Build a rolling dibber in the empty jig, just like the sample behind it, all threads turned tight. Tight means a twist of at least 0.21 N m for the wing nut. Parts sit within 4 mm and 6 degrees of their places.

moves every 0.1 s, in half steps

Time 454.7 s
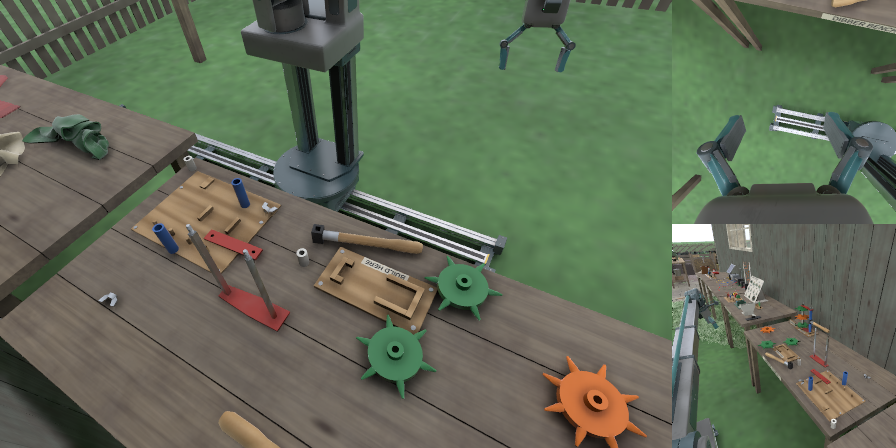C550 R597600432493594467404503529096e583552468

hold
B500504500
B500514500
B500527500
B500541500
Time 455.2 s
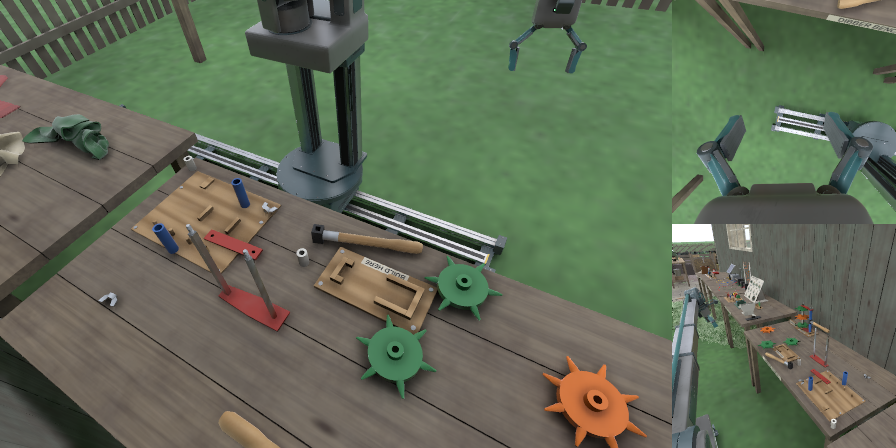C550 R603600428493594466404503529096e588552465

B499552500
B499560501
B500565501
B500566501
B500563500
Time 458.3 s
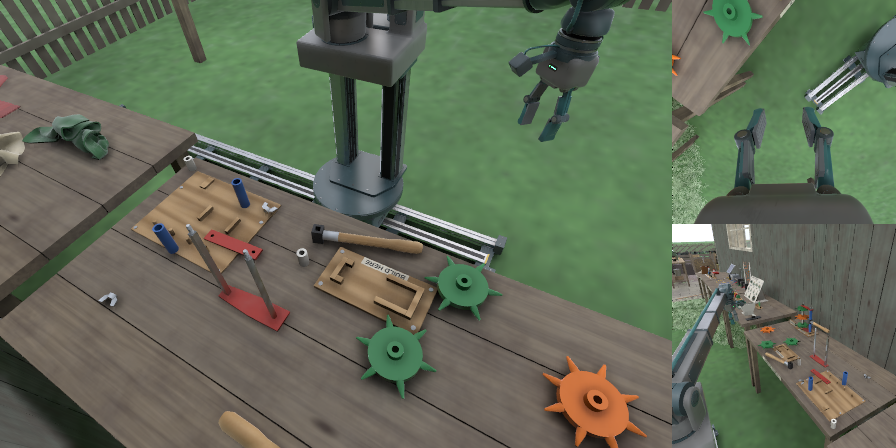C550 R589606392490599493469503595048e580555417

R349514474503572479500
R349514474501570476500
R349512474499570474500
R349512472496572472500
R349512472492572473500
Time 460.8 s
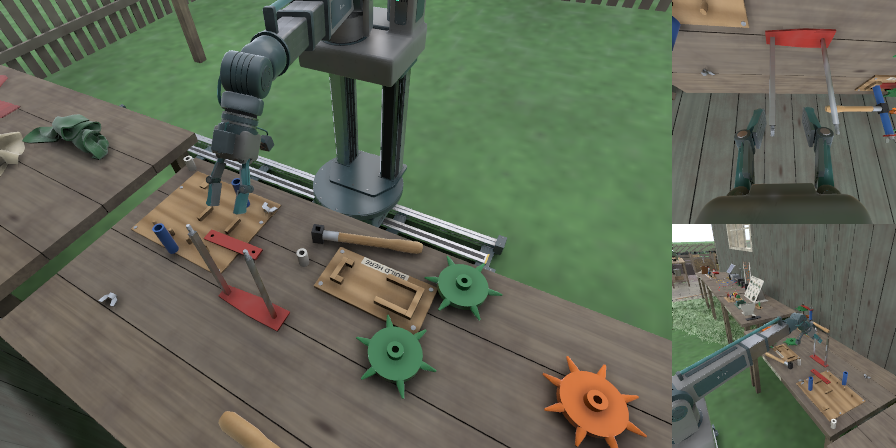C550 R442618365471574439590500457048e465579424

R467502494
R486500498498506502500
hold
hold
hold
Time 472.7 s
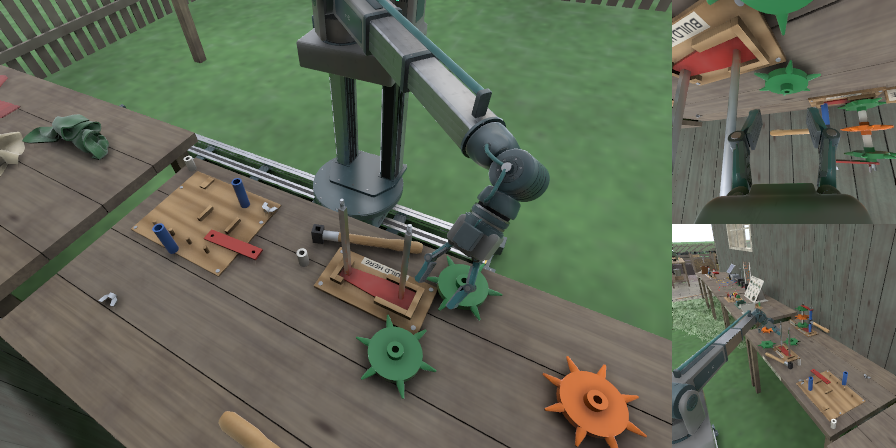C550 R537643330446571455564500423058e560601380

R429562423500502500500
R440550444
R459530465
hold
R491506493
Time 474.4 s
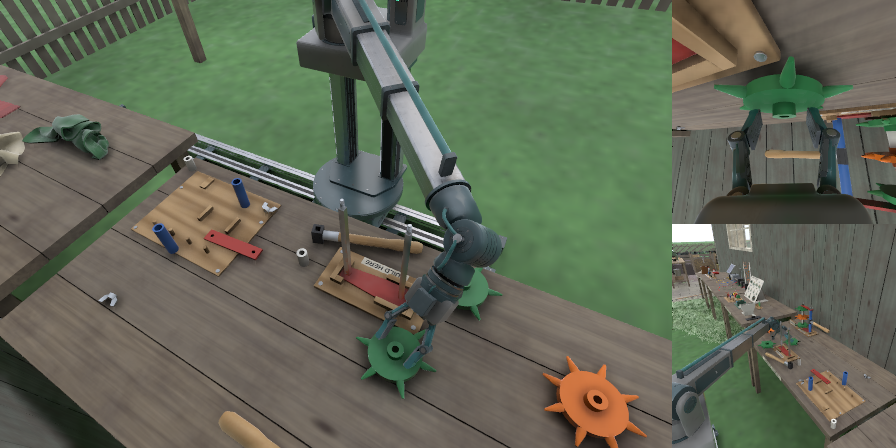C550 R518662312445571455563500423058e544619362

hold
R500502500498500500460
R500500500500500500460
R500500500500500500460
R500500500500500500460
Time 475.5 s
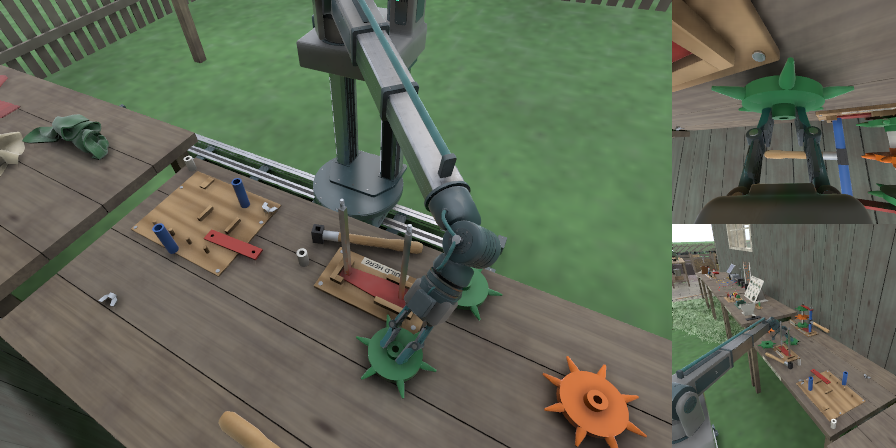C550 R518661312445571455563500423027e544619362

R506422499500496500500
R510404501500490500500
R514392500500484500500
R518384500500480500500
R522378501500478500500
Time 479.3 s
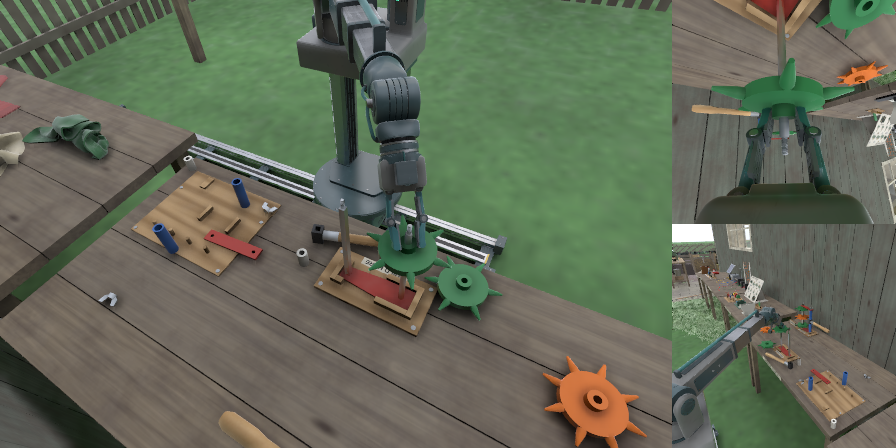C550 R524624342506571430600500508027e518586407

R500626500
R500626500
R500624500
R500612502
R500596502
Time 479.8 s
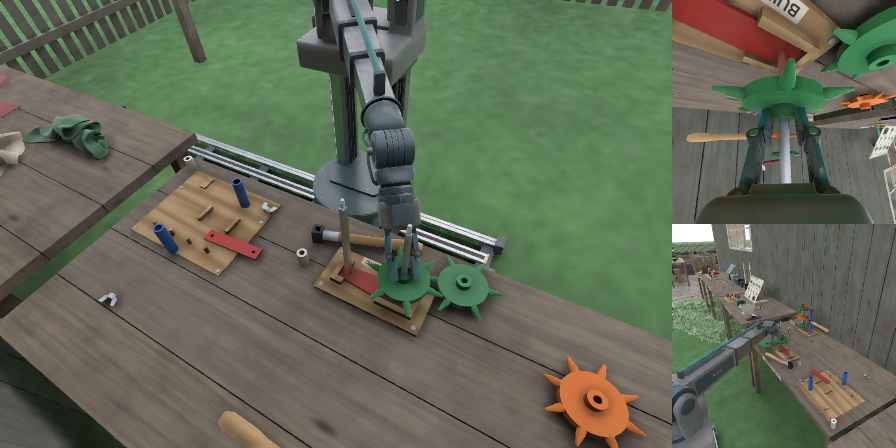C550 R524648342506571430600500508027e518606407

R500572502
R500552502
hold
R498514500
hold
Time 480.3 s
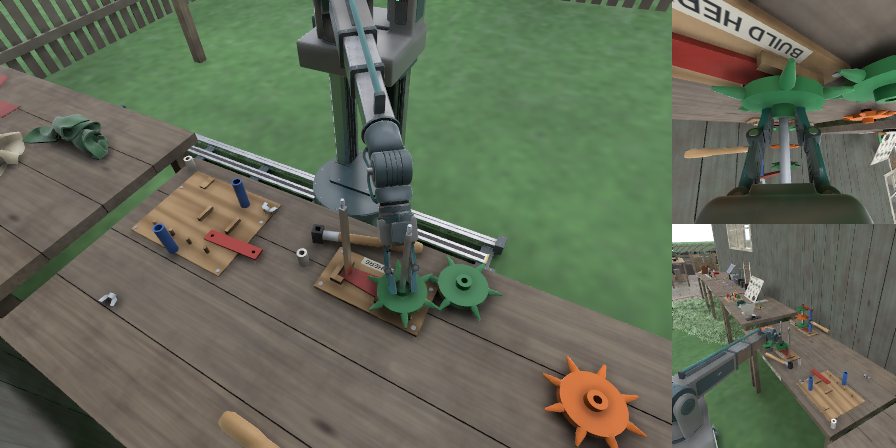C550 R524658342506571430600500508027e518615407

hold
R500502500
R500502500500500500522
hold
hold
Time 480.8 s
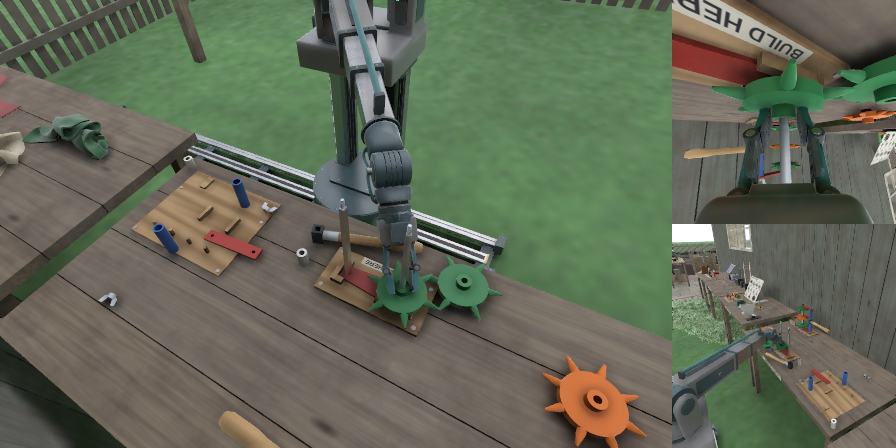C550 R524659342506571430600500508039e518615407

hold
hold
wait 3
R498482518
R493462541500500500503
R482448575500506500500
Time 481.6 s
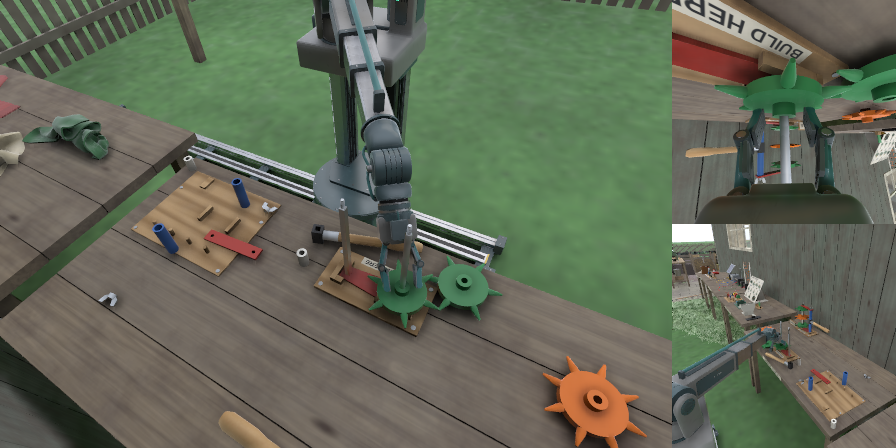C550 R524658343506571430600500508050e518614409

R465448600500512500500
R443464615502522500500
R423480617502528500500
R402494608502534500500
R385502592502536502500
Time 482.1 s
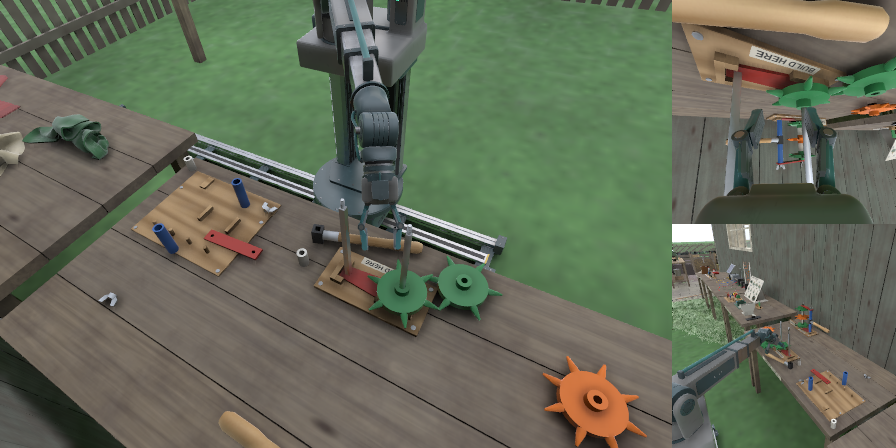C550 R513650364497571430600499495053e513607429

R370508572502536502500
R360514553504534499500
R356522542504532499500
R359526535504530499500
R381526528502524502500
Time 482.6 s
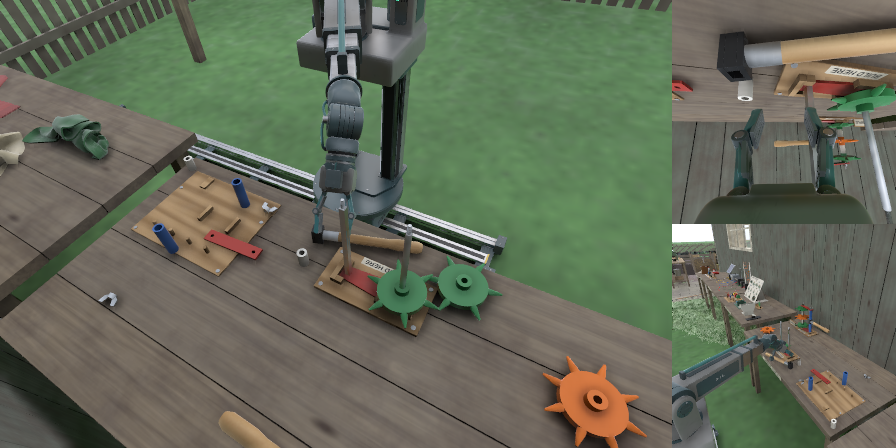C550 R487653376482573434596499473053e498609438

R406522521502520502500
R441514512
hold
R488502504500504500500
hold
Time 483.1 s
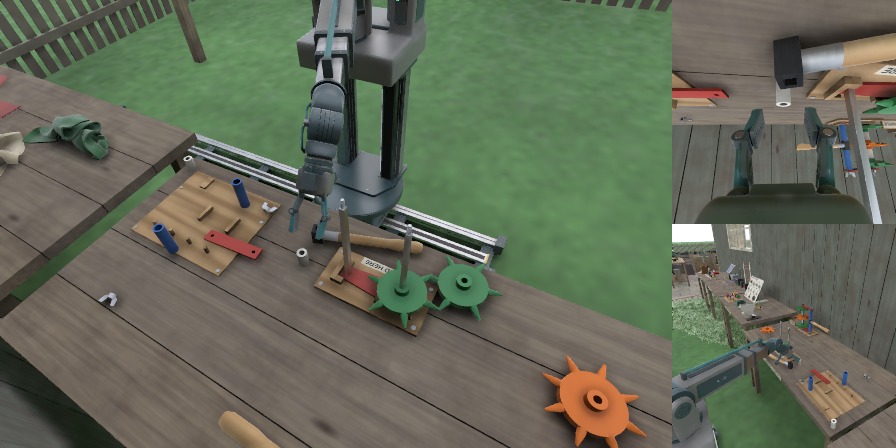C550 R475656378476573436594500465053e491611439

hold
hold
hold
R494516487
R490530473
R484548458
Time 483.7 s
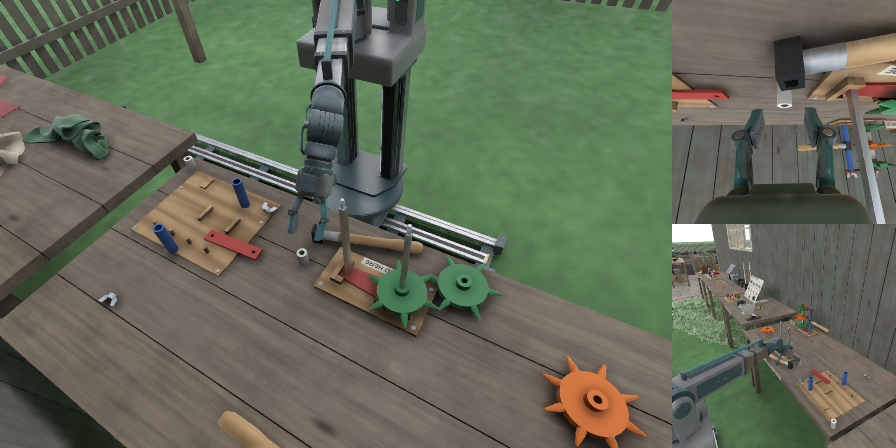C550 R474657377476573436593500464053e490612438

R481556450
R482550456
R487540465
R493526479
hold
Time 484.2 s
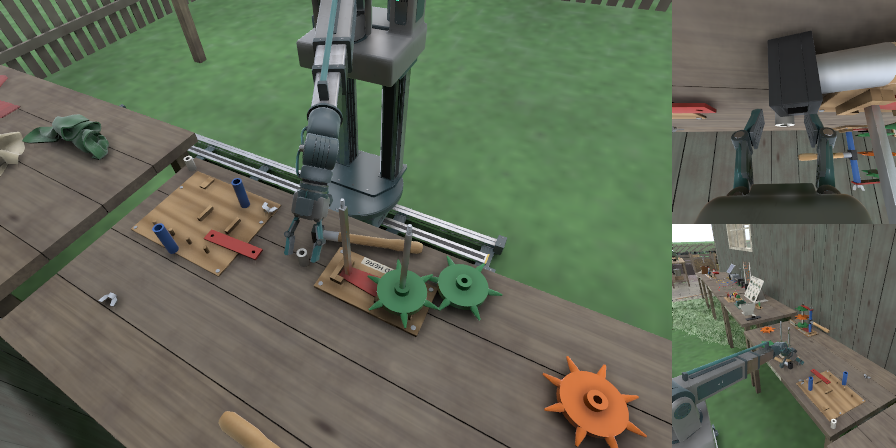C550 R471666369476573436593500464053e488620430

hold
R500502498500500500460
R500500498500500500460
R500500500500500500460
R500500500500500500460
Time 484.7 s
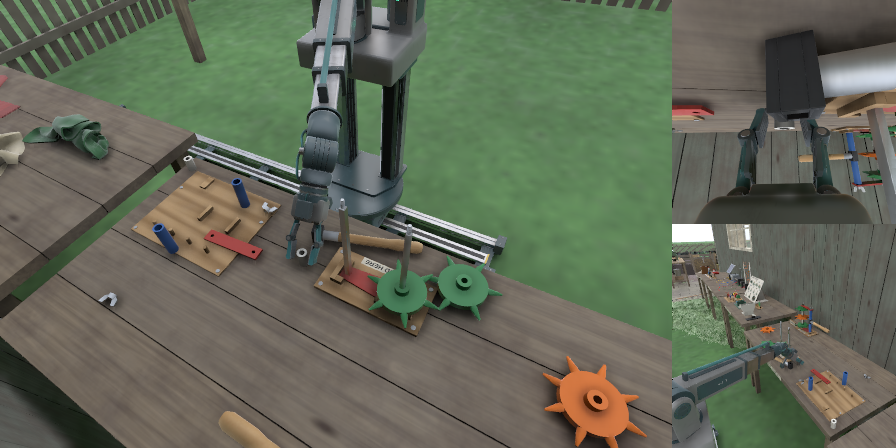C550 R471667369476573436593500464036e488621429

R500500500500500500464
hold
hold
hold
R502476502
R506450503500498500500
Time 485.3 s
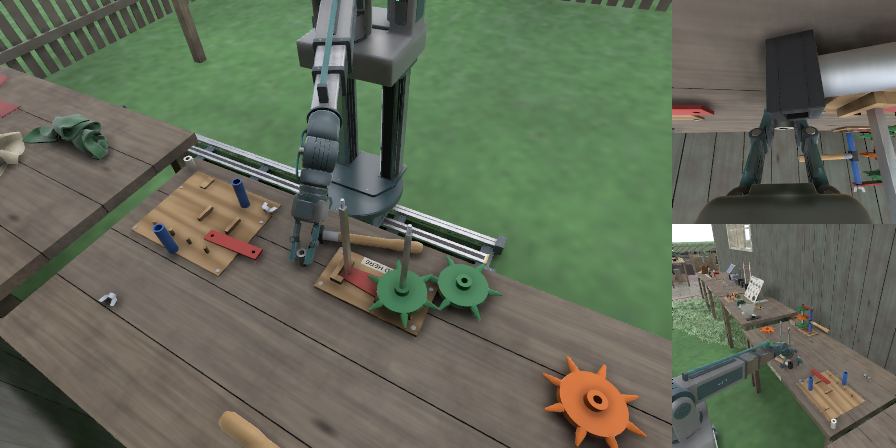C550 R471666369476573436593500464023e488620429

R519424508
R534410512500496500500
R551404517500494500500
R563402520500494500500
R574398522500492500500
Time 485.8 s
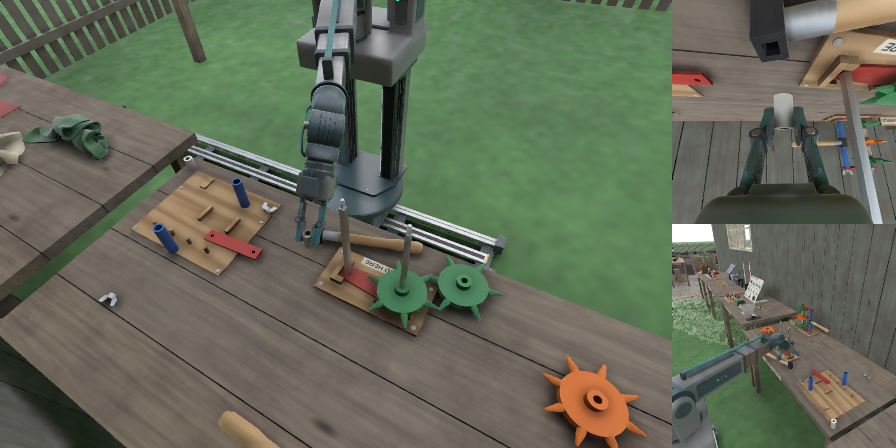C550 R478650371477573436594500467023e492606432

R582396521500492500500
R587390517500490500500
R592388510500488500500
R595384499500488500500
R597384487498486500500
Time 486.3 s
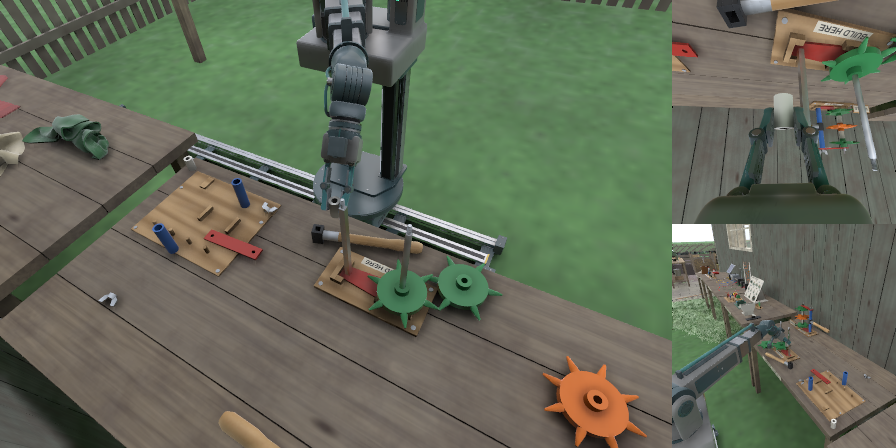C550 R494629374481573435596500473023e504589436

R596386467498484500500
R592390449498482500500
R585398426500480498500
R579406409500478498500
R574416393500478498500
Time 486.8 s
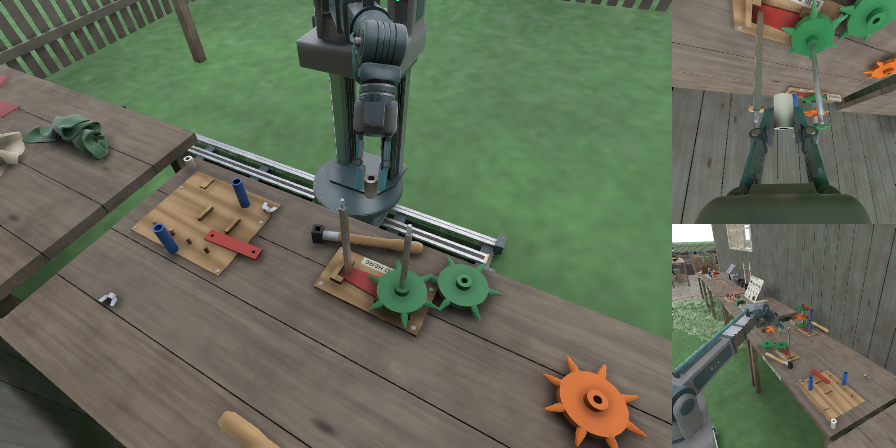C550 R512609364489573433599500484023e515571427

R569428386500478500500
R562454389500480500500
R553480398498482500500
R537508426
R520524455498492500500
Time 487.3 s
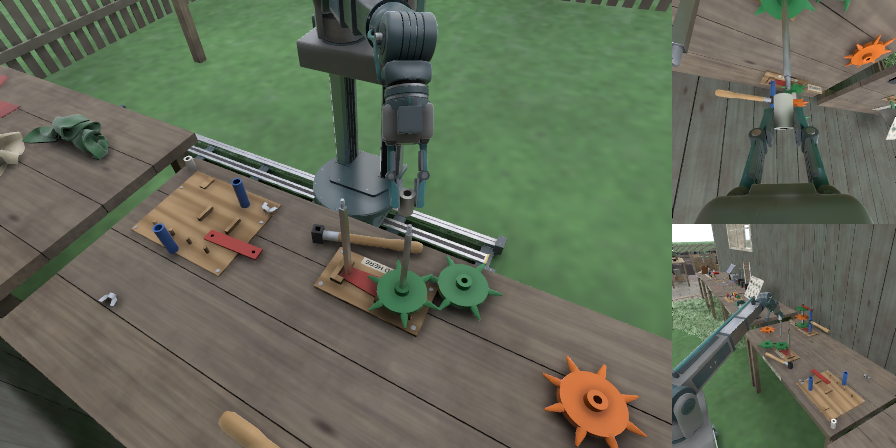C550 R523600344498573432600500496023e521564407

R509522481
hold
hold
hold
hold
hold
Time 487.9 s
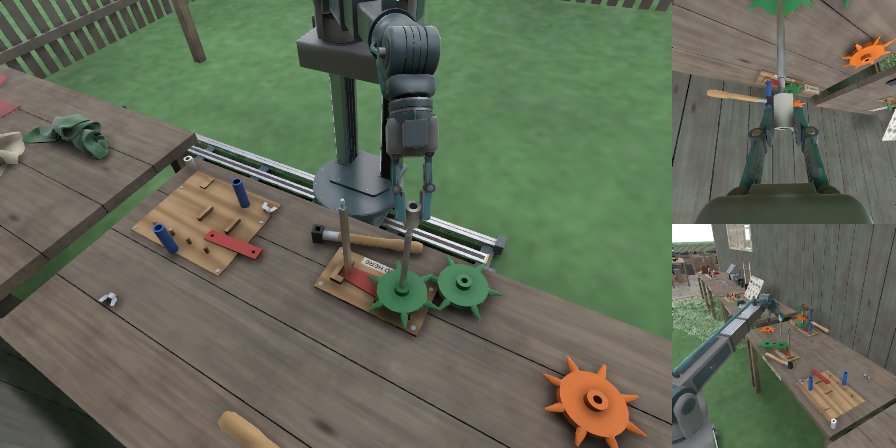C550 R524603341499573431600500498023e522566405

hold
R498504500
R498510500
R498518500
R500526500
R500532500
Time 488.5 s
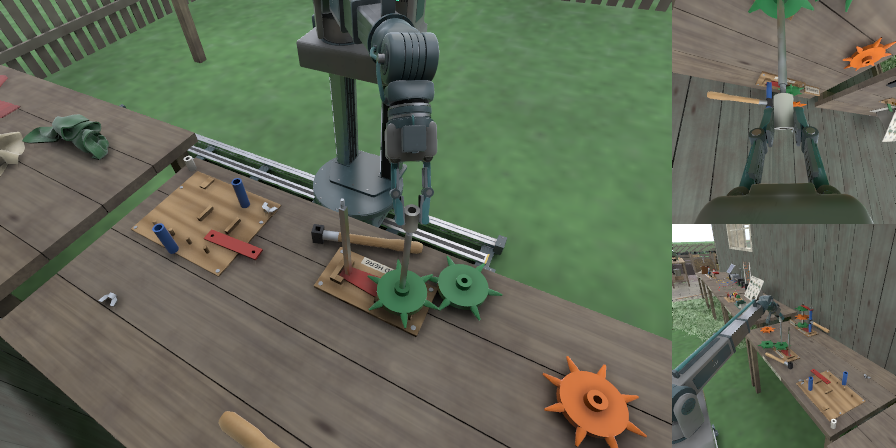C550 R524606341499573431600500498023e521568405

R500538500
R500548500
R500560500
R500582500
R500600500
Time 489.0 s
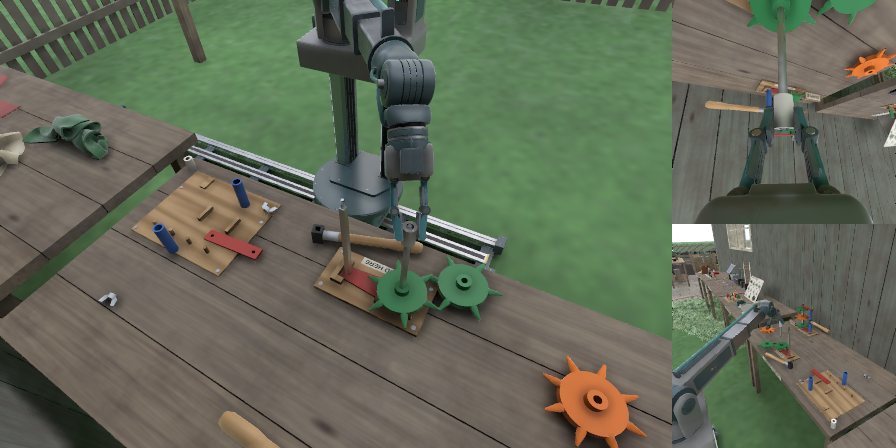C550 R524617341499573431600500498023e521577405

R500616500
R500622500
R500624500
R500622500
R500610500
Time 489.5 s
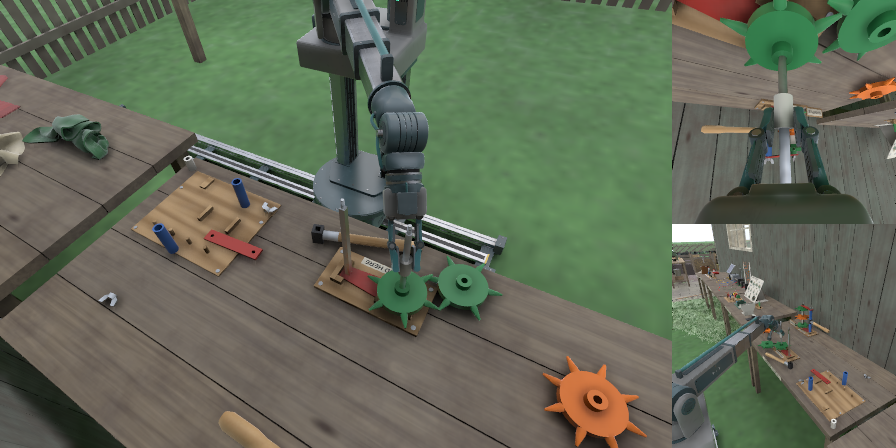C550 R524638341499573431600500498023e521596405

R500592502
R500568502
R500550502
R500530500
hold
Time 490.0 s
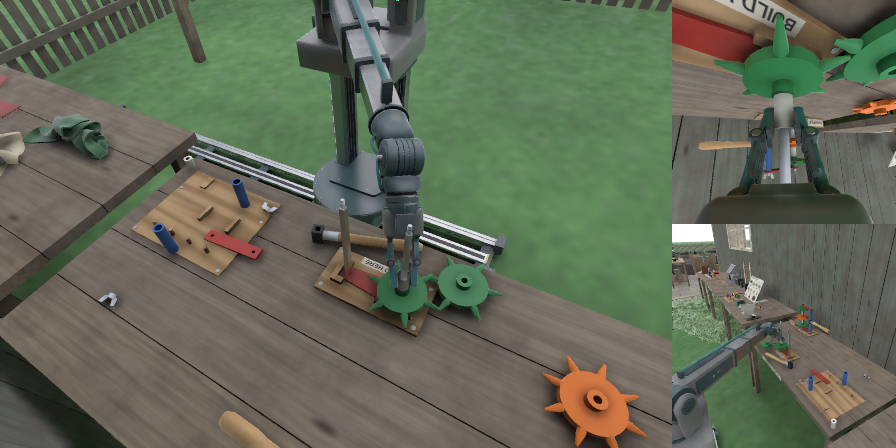C550 R524652341499573431600500498023e521608405

hold
hold
R500502500502500500521
hold
hold
hold
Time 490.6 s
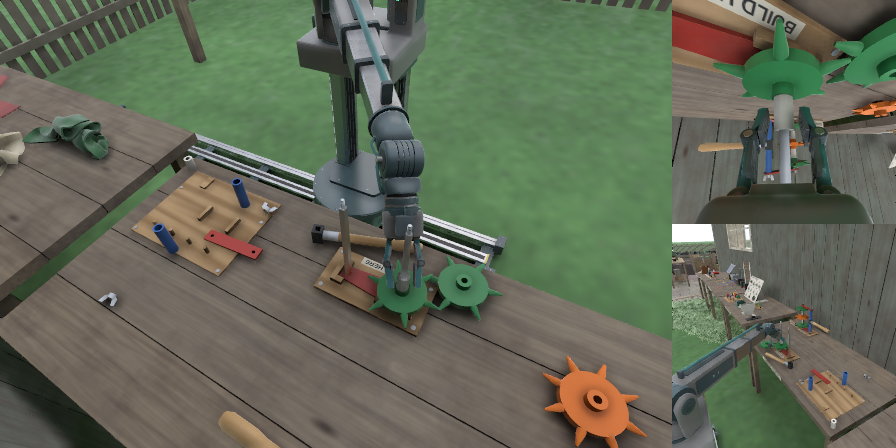C550 R524652341499573432600500498043e521608405

hold
hold
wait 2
R500482518
R505462536500500500514
R526444555500498500500
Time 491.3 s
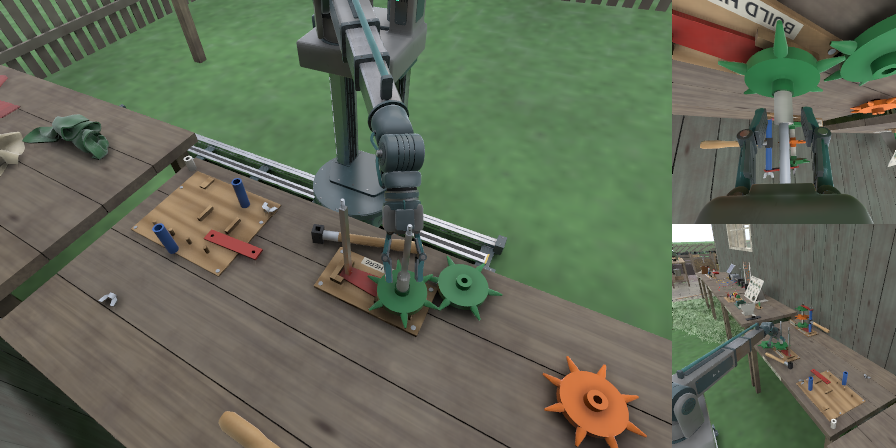C550 R524649344499573432600500498046e521607407

R553440562498494500500
R586456543498488500500
R611474515498482500500
R622496474498478500500
R619508440498474500500
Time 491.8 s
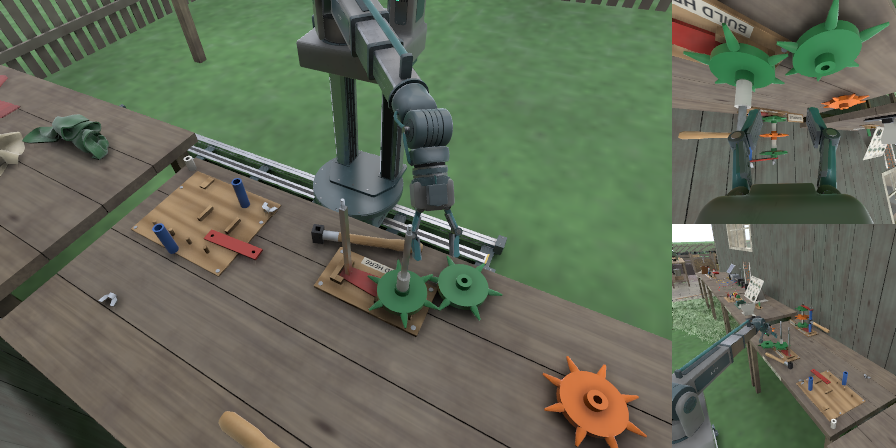C550 R542642349505572431600500507058e532600413

R612514416498474498500
R606516405498474498500
R603518399498474498500
R601520396498474500500
R601520394498474500500
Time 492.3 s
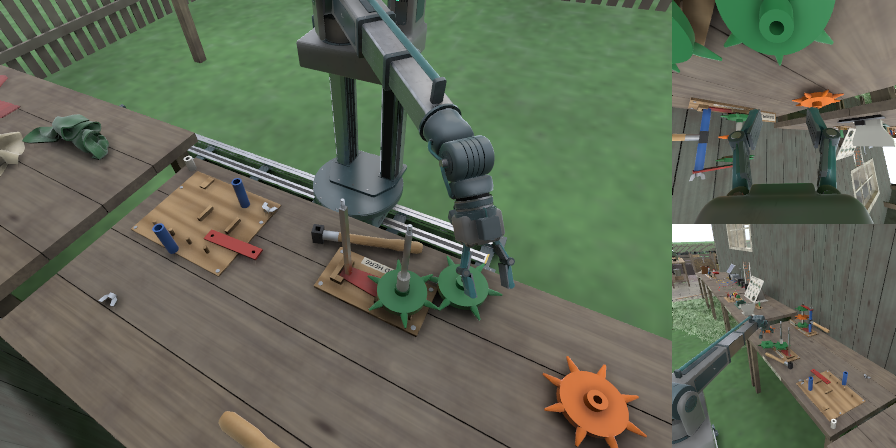C550 R562646330517572432597500524058e545603395

R599520394498474498500
R597520394498474498500
R597520394500474498500
R595520394500476500500
R591520397500476500500
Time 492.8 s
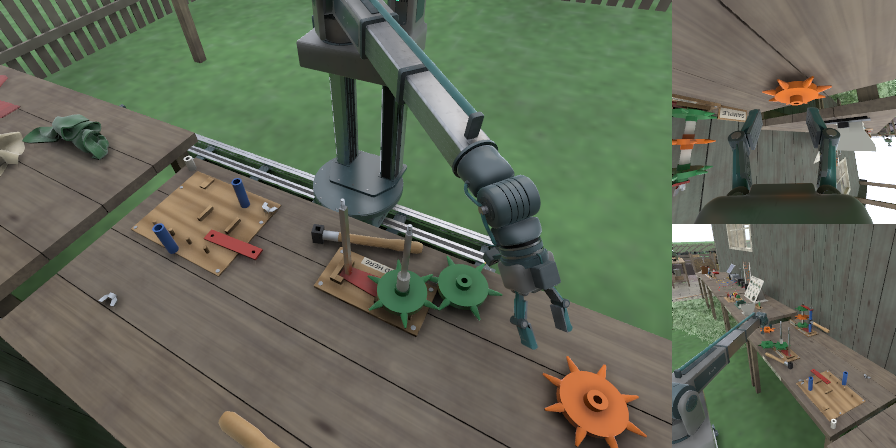C550 R580650310528571436592500540058e556607373

R579518411498480500500
R561514429498482498500
R539508456
R521504477
R509502491500498500500
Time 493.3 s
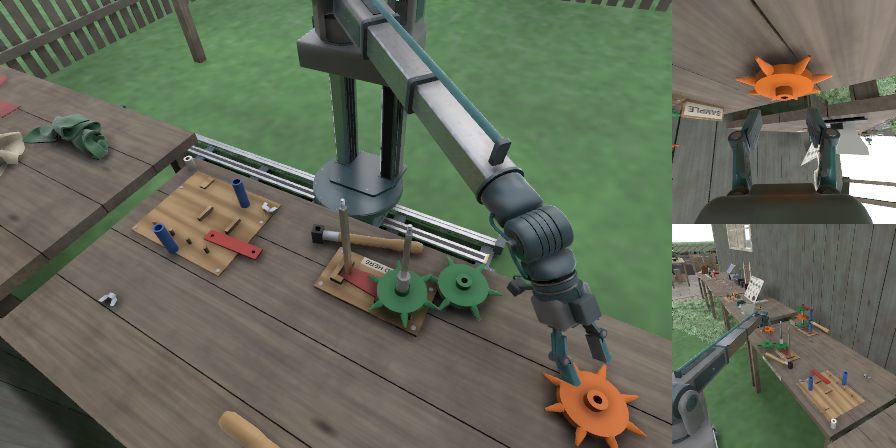C550 R590652299535570438587500549058e563610358

hold
hold
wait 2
R505512489
R511526478
R520542465
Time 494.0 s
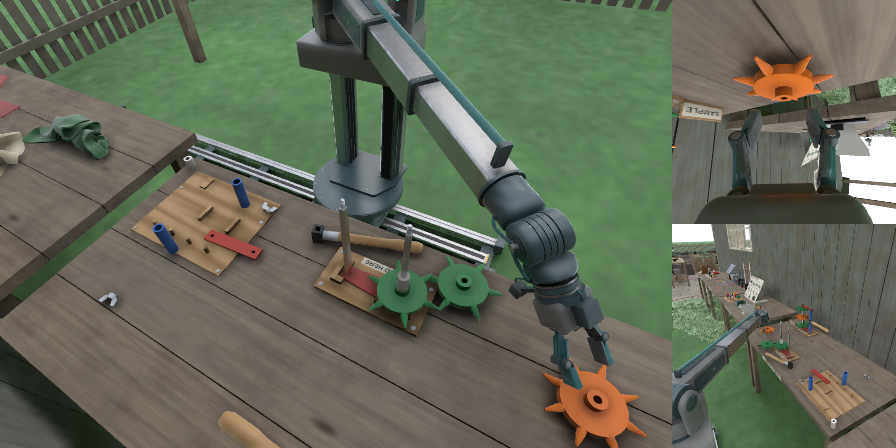C550 R591653297534571438587500549058e564611356

R526552454
R526550456
R521542463
R515528476
hold
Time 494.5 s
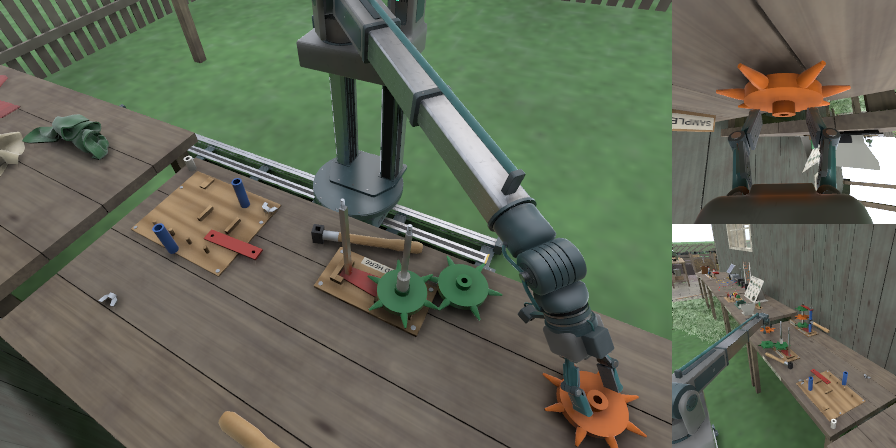C550 R595662290534571438587500549058e568619349

R503506496
R502502500500500500460
R500500500500500500460
R500500500500500500460
hold
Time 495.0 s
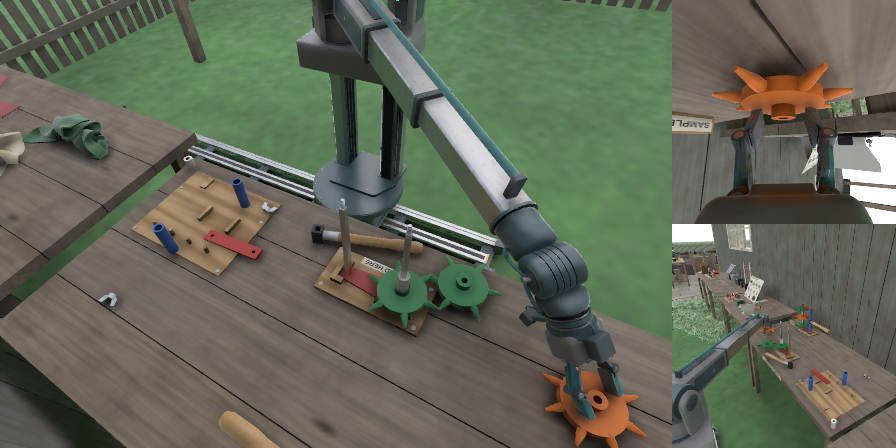C550 R596663289534571438587500549049e568620348

R500500500500500500460
R500500500500500500464
hold
hold
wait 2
R496476503
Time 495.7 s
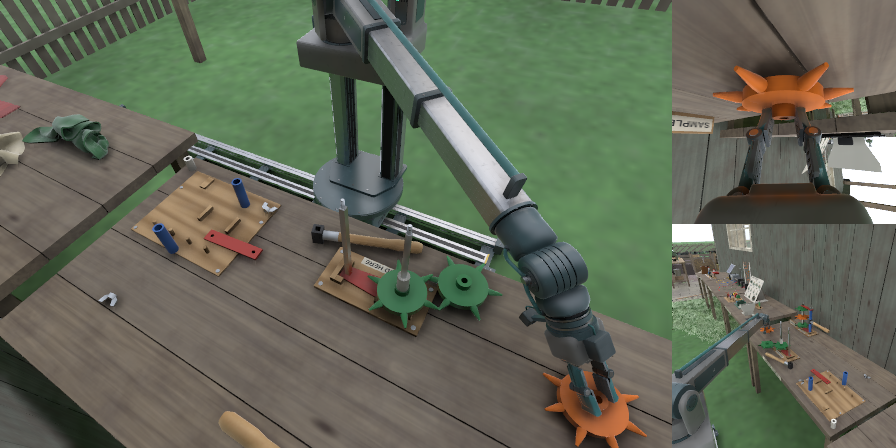C550 R595663289534571438587500549027e568620348

R491452505
R478424515500504500500
R463412527500506500500
R449408539500510500500
R436408547500512500500
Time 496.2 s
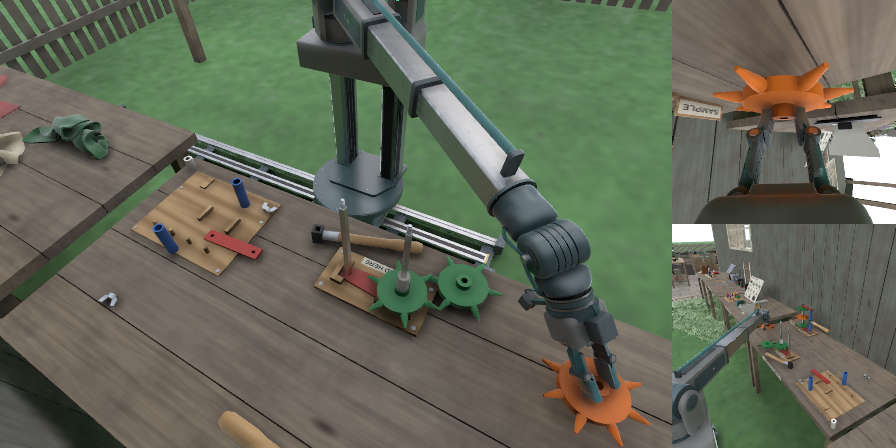C550 R591650292533571437589500546027e565608352

R427410554500514500500
R419408557500514500500
R416408562500516500500
R412406564500516500500
R408406567500518500500
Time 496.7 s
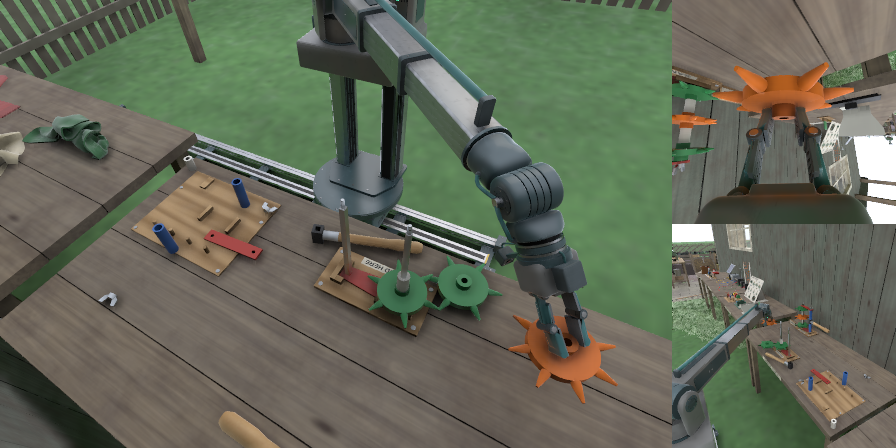C550 R576633303527571435593500538027e554593365

R402404570500520500500
R398404570500522500500
R399404574500524500500
R397406574500526500500
R395408577500528500500
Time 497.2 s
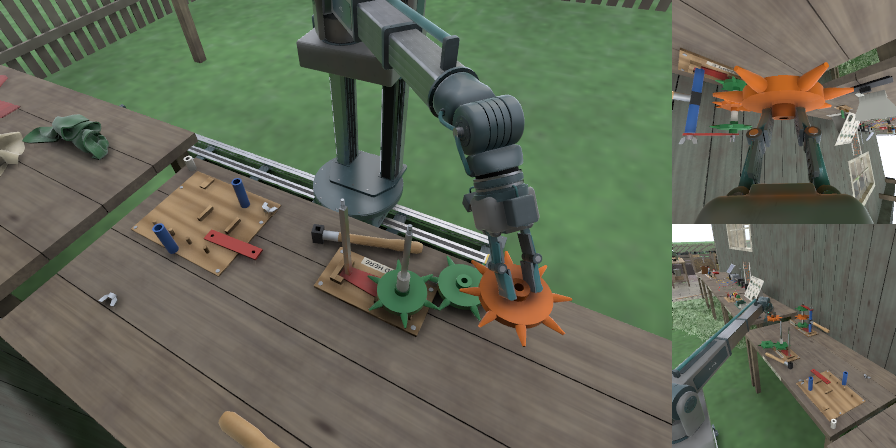C550 R557615317517571432597500524027e542577380

R393412577500530500500
R392416581500534500500
R390420583500538500500
R388430586500540500500
R396452581500538500500
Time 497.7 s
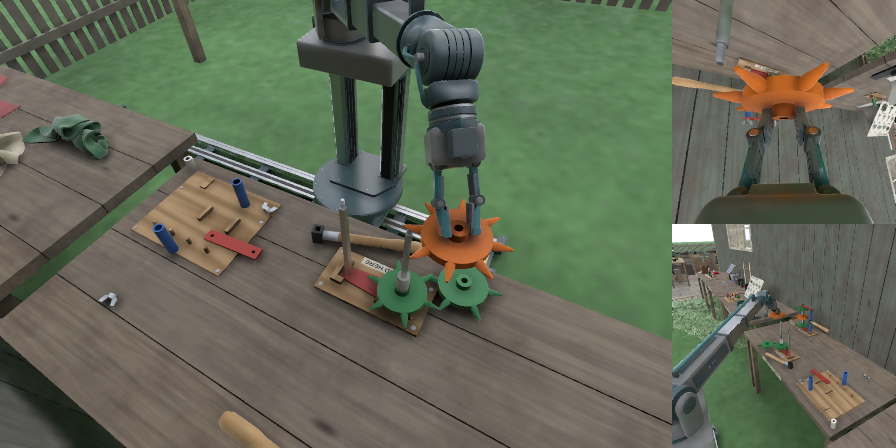C550 R536599333502571430600499502027e531563397

R409478573500534500500
R436504551498524500500
R462522529
R483522512
R495516505500504502500
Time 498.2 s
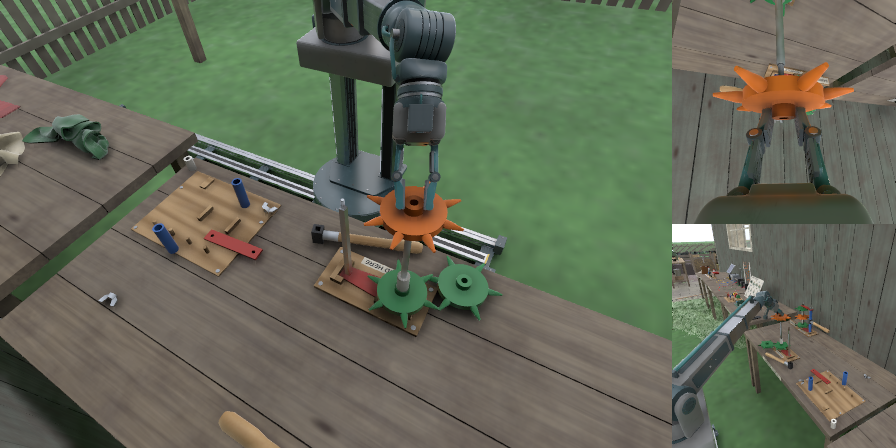C550 R524598342491571430599499487027e525563406

hold
hold
hold
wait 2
R500502500
R500506500
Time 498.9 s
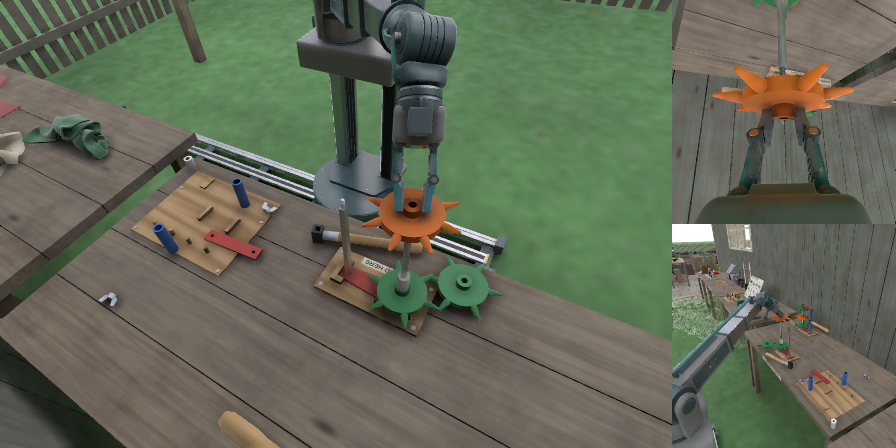C550 R524599342490571430599500485027e526564406

R500516500
R500524500
R500532500
R500538500
R500546500
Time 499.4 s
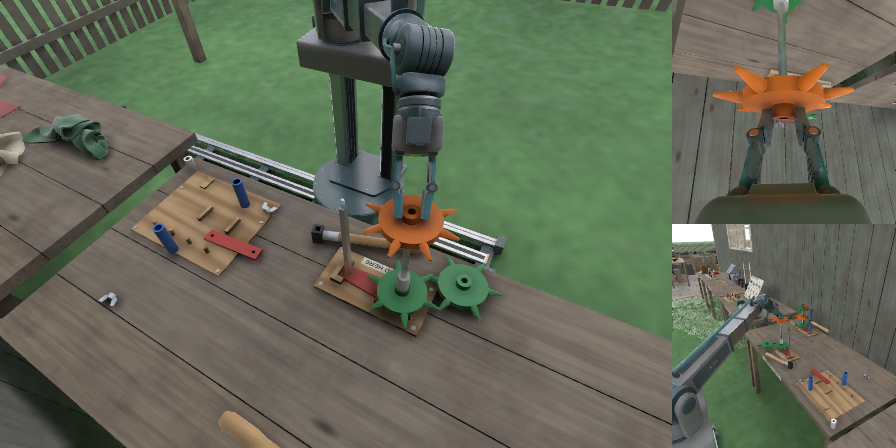C550 R524604342490571430599500485027e526568406

R500558500
R500578500
R500600500
R500614500
R500620500
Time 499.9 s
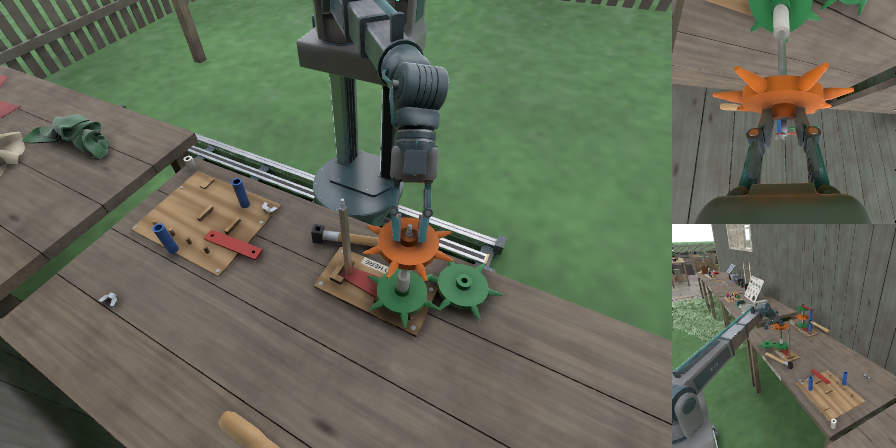C550 R524619342490571430599500485027e526581407

R500608502
R500590502
R500566502
R500548502
R500528500
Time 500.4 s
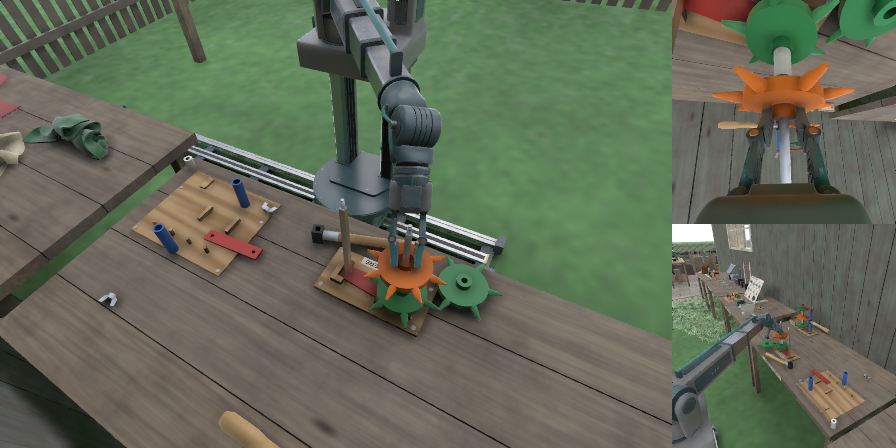C550 R524636342490571430599500485027e526596407

hold
hold
hold
R500502500500498500523
hold
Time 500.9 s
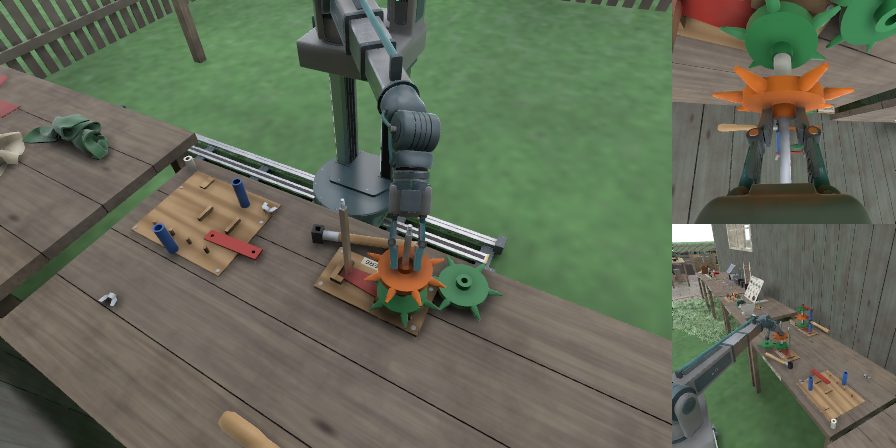C550 R524638342490571430599500486028e526597407

hold
hold
hold
hold
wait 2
R503480520
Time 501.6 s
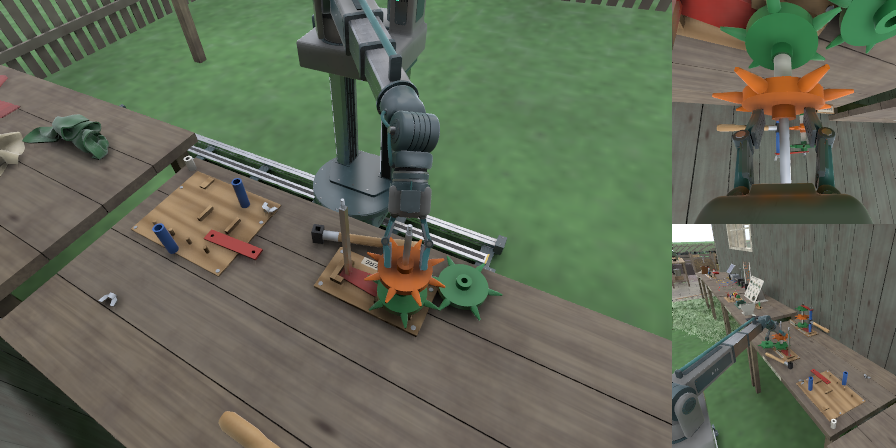C550 R524638342490571430599500486050e526597407

R502460544500502500500
R484448577500508500500
R461450602502516500500
R431466614502524500500
R409482617502532500500
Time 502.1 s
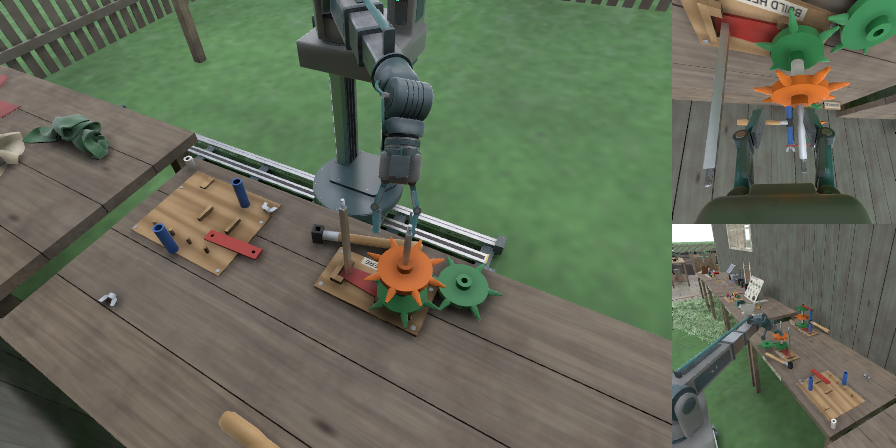C550 R518630358485571431598500478050e524591420

R394498615502536500500
R388506612502540500500
R383510609502540500500
R379512607502542500500
R379514607502542500500
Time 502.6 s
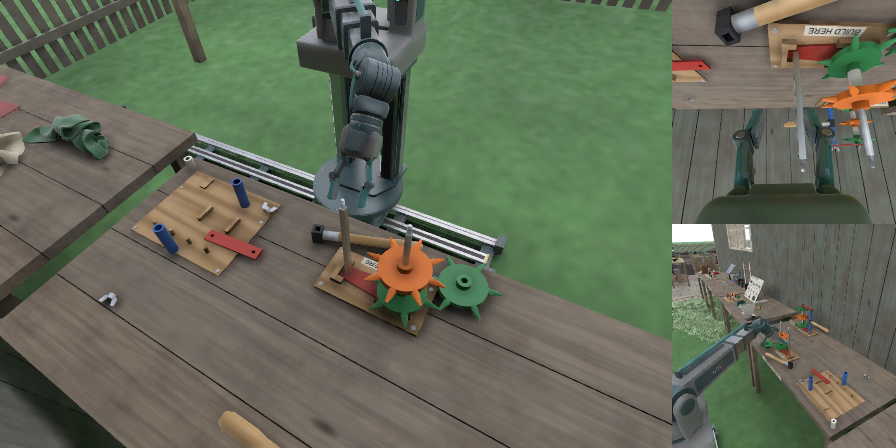C550 R496631379468572438589500454050e513591438

R379514607502544500500
R379516605502544500500
R379516605502542500500
R379518603502542500500
R379518603502542500500
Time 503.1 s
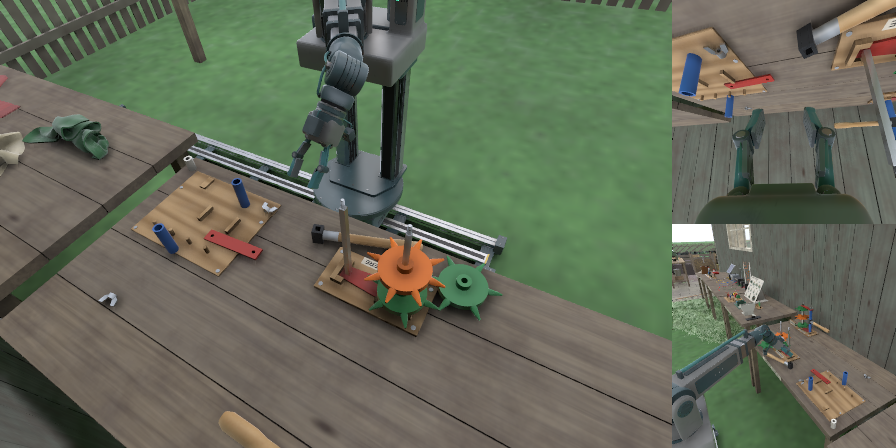C550 R473634399453573450573500431050e501593452

R377518603502542500500
R377518603502542500500
R376518601502542500500
R376520601502540500500
R376522597502540498500
